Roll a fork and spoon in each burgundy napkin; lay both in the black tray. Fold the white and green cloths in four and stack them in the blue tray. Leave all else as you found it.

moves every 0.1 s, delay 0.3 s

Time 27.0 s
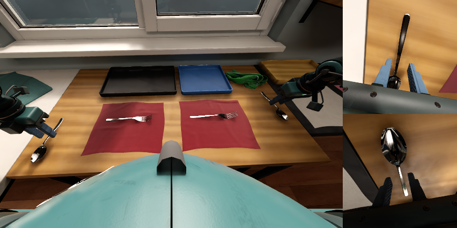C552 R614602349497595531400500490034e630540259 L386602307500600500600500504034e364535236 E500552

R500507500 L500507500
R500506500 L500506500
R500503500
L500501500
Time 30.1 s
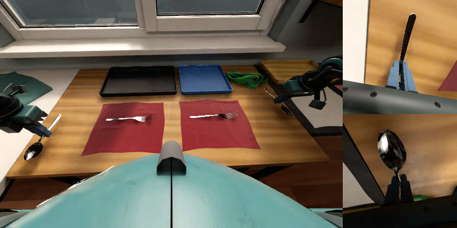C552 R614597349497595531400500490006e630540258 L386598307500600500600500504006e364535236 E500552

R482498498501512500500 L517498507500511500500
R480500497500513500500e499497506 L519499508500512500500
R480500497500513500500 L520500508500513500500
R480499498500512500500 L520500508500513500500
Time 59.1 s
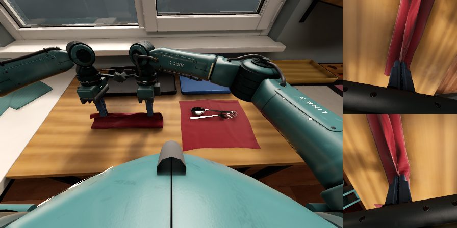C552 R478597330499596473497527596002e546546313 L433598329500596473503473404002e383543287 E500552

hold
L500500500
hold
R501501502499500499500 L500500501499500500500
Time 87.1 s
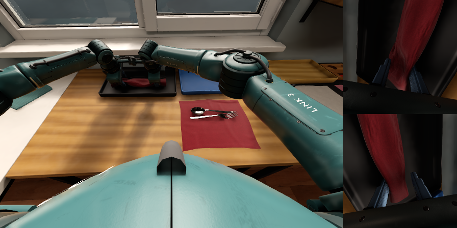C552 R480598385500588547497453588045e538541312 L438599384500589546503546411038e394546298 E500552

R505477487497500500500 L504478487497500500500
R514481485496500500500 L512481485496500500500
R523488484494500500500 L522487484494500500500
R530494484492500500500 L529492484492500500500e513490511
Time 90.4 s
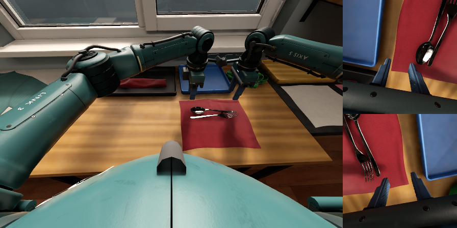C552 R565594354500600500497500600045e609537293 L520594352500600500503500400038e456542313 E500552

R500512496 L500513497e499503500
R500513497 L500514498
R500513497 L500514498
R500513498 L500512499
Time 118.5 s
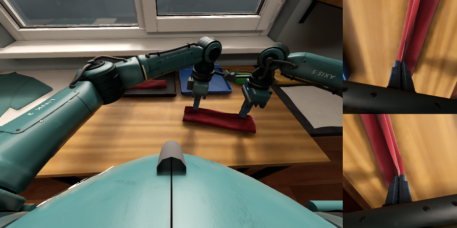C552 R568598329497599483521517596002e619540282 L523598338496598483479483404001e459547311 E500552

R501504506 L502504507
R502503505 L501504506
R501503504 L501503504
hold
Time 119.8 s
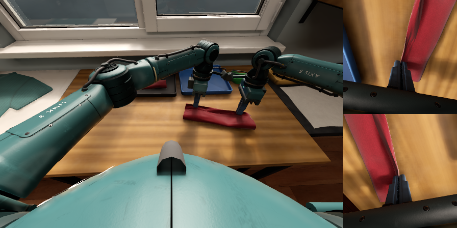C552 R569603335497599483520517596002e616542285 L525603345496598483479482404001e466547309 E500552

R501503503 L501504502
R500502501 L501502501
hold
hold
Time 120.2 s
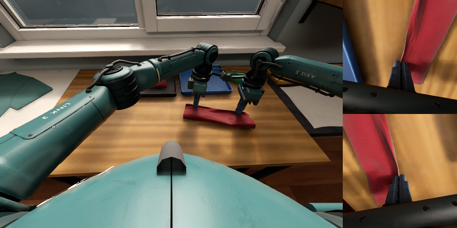C552 R569604337497599483521517596002e616543286 L525605346496598483479482404001e468548308 E500552

hold
R500500501501500500518 L500500501502500500518
R500500502503500500500 L500500501503500499500
L500500501502500499500
hold
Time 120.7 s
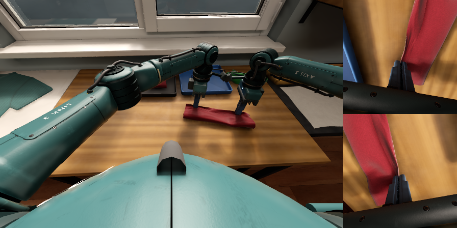C552 R569605337497599484521517596003e616543286 L525605346496599483479483404001e468548309 E500552

hold
R501500502501500499500 L500500501501500500500
R501500503503500499500 L500501503503500500500
R501501505504500499500 L501501505504500499500
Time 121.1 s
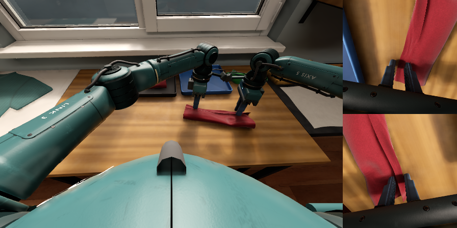C552 R569605337497599486521514597020e616543285 L525605347497599486479486403019e467548309 E500552

R501501506505500499500 L502501506504500499500
R502502508505500499500 L502502508505500499500
R502502509506500499500 L502502509507500499500
R502502510507500499500 L502501510507500498500
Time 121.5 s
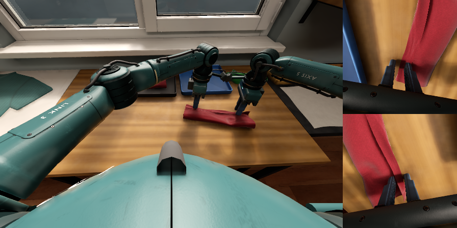C552 R570605339498600491521510597020e616542285 L525606348498600490479490403019e466548309 E500552

R502501511507500499500 L502501511507500498500
R503501513507500499500 L503501513507500499500
R503500513507500498500 L503500513506500499500
R502496510505500499500 L502496510505500499500
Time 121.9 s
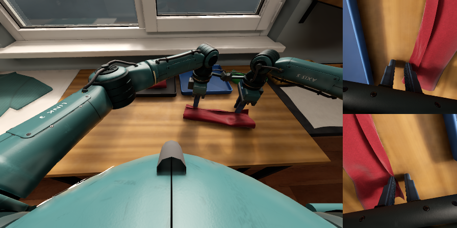C552 R571606343500600500521500598020e617543284 L526606352500600500479500402019e464548310 E500552

R500492506503500500500 L501492506503500499500
R500487501501500500500 L500487501
R500483496499500500500 L499483496499500500500e494489503
R498484490497500500500e502490499 L498485490497500501500
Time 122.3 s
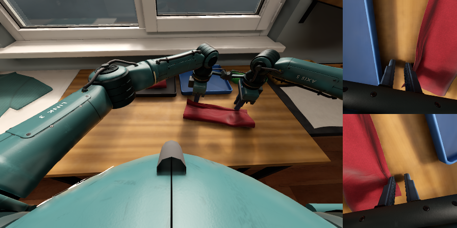C552 R572605348501600509521491597020e617542284 L527605357501600509479509403019e464547310 E500552

R497488485495500501500e503490497 L497488485496500501500
R497490484495500501500e503497496 L497490484495500501500
R497492486496500501500e503498496 L496491486495500501500
R498495490497500500500 L497495490
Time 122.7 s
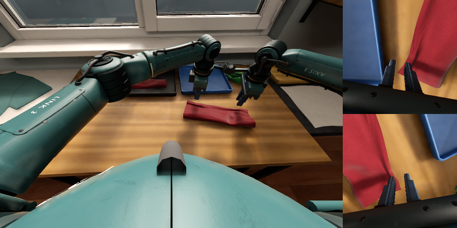C552 R571597345501600506521493598020e618538283 L527598354501600506479506402019e462543311 E500552

R499496493498500500500 L498496493498500500500
R499498496 L500498496
hold
hold
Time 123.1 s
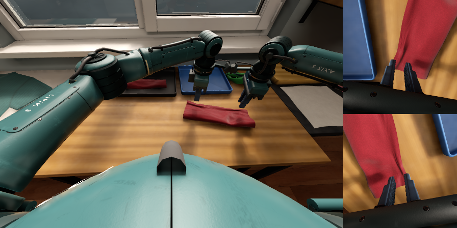C552 R570595340500600501521499598020e619538282 L525595349500600501479501402019e460543312 E500552

hold
R499501498499500500540 L500500497500500501540
R499501495499500500540 L500500494500500501540
R498501491500500500540 L499501491500500500540
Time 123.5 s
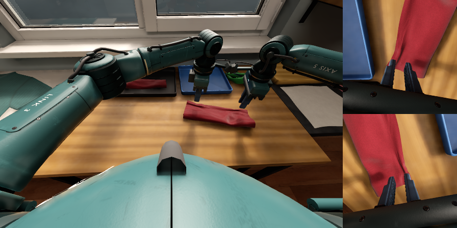C552 R570594339500600500521500598020e619538282 L525595348500600500479500402019e460543312 E500552

R498500488500500500538 L499501489500500500540
R497501487 L499501487
R497501486 L500501485
R497501485 L499501484
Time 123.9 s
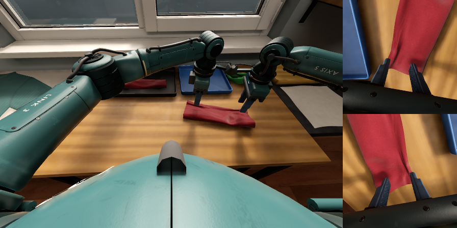C552 R569594335500600500521500598052e620538280 L525595345500600500479500402050e458543312 E500552

R497501485 L499501484
R496502485 L500501485
R497503486 L500503486
R498506491 L500507490
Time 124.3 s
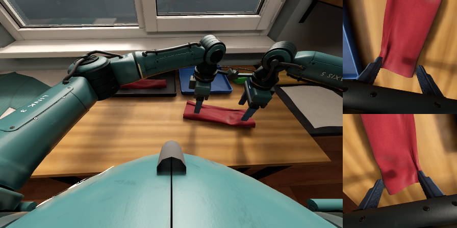C552 R568595329500600500521500598072e622538277 L525595338500600500479500402072e454545313 E500552

R499510495 L500511495
R500514498 L500514499
R500515500 L500515500
R500514500 L500514500
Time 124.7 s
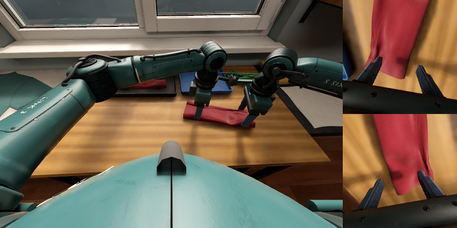C552 R566598325500600500521500598072e623539276 L525598334500600500479500402072e453547313 E500552

R500513499 L500512500
R500510500 L500509500
R500506501 L500506500
R500503500 L500504500
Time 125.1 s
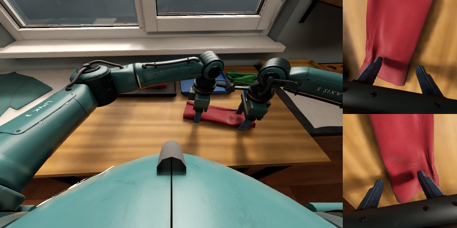C552 R567604324500600499521500598072e623541276 L525604333500600500479500402072e453550312 E500552

hold
hold
hold
R500500500501500500497 L500499500500500500497
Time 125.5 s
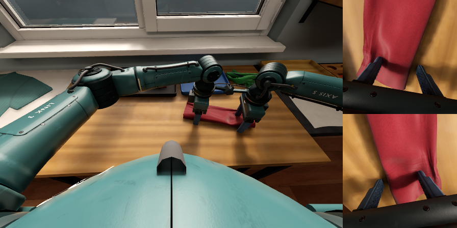C552 R567606325500600500521500598072e623542276 L525606334500600500479500402072e453551312 E500552

hold
R500500501500500500497 L500500500500500500497
R500500501
R500500500500500500497 L500500500500500500497
L500500500
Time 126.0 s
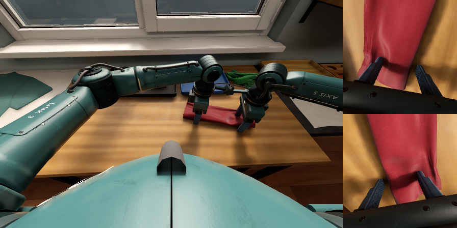C552 R567606325500600500521500598066e623542276 L525606334500600500479500402066e453551312 E500552

R500500500500500500497 L500500500500500500497
hold
R500500500500500500497 L500500500500500500497
hold
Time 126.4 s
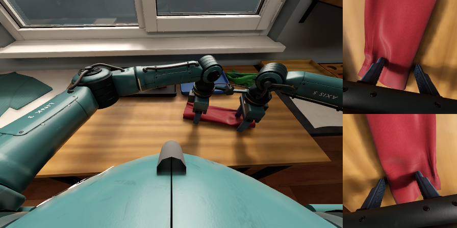C552 R567606325500600500521500598060e623542276 L525606334500600500479500402060e453551312 E500552

R500500500500500500497 L500500500500500500497
hold
R500500500500500500497 L500500500500500500497
hold
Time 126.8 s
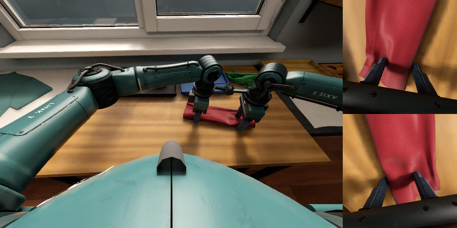C552 R567606325500600500521500598054e623542276 L525606334500600500479500402054e453551312 E500552

R500500500500500500497 L500500500500500500497
hold
R500500500500500500497 L500500500500500500497
hold
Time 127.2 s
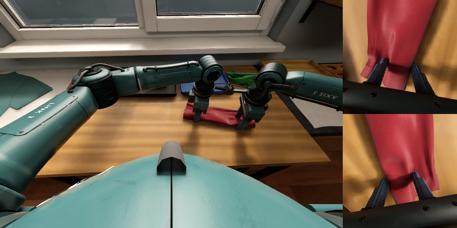C552 R567606325500600500521500598048e623542276 L525606334500600500479500402048e453551312 E500552

R500500500500500500497 L500500500500500500497
hold
R500500500500500500497 L500500500500500500497
hold
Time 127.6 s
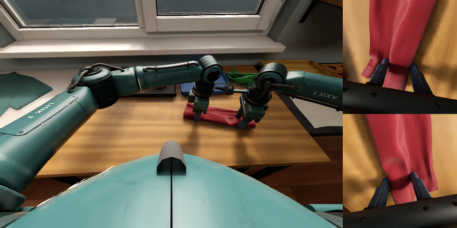C552 R567606325500600500521500598042e623542276 L525606334500600500479500402042e453551312 E500552

R500500500500500500497 L500500500500500500497
hold
R500501500500500501497 L500500500500500500497
hold
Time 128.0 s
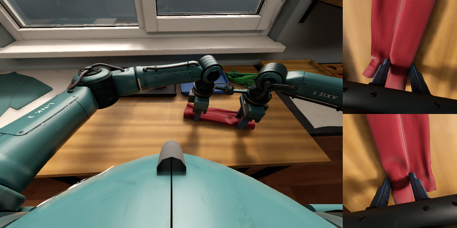C552 R567606325500600500521500598038e623542276 L525606334499600500479500402038e453551312 E500552

L501501500500500500497
R500501501 L501501501
L501500501
R500501502 L501500502
hold
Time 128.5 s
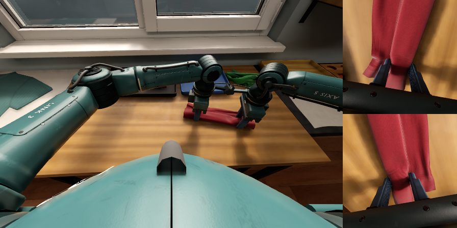C552 R567606325500600501521499598038e623542275 L525606334499600500479500402037e453551312 E500552

R500500502
L501500502
R500501502
R500501502 L500500502
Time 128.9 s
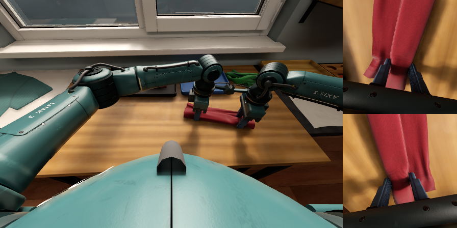C552 R567606325500600501521500598038e623542276 L525606334499600500479500402037e454551312 E500552

hold
R500501502
R500500502 L501500502
hold
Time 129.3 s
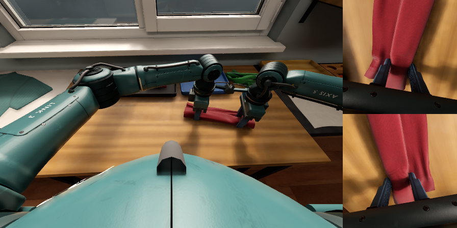C552 R567606326500600500521500598038e623542276 L525606335499600500479500402037e454551312 E500552

R500501501
R500501501500500500497
hold
hold
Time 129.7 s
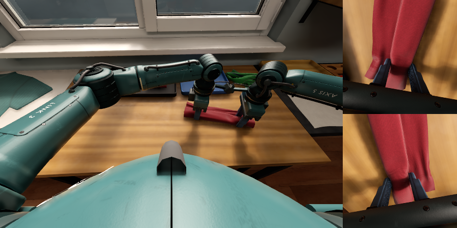C552 R567606326500600500521500598038e622542276 L525606335499600500479500402037e454551312 E500552

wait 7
R499497500 L500497500
R499494500 L500494500
R500490501500500500497 L500490500
R501486500 L500486501500500500497
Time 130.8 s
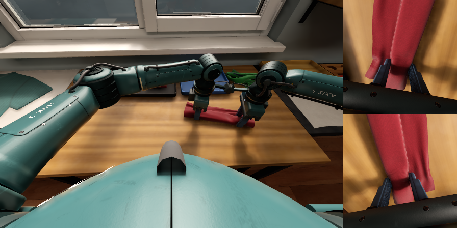C552 R567606327500600500521500598038e622542276 L525606335499600500479500402037e454550312 E500552

R500483500500500500497 L499483501e497489502
R498481501e499491503 L498482500500500500497e496488502
R493483503500499500497 L493482501500499500497
R493490503 L493489501
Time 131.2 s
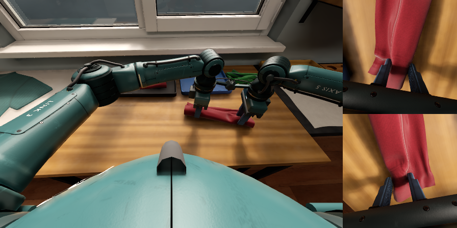C552 R567599327500600500520500598030e623540276 L525600335500600500479500402033e454547312 E500552

R497497501500500499497 L497497501500499500497
hold
R500500500500500500497 L500500500500500500497
hold
